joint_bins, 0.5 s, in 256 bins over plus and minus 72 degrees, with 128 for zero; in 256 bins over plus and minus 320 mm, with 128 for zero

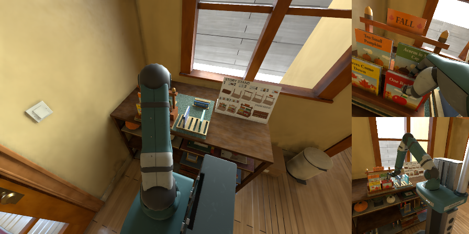R joints 68 38 121 -34 34, 310 -524 152, 45 -21 -87, -8 -98 20, 13, tips 15 27 124, 15 66 126, 7 44 73. Torso joints 736. Base. Head -70 47. Camera -33 98 843, 23 -64 -73, -94 -34 0

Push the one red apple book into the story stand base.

125 102 142 141 128 34 128 128 128 128 128 128 128 128 128 128 128 128 128 128 128
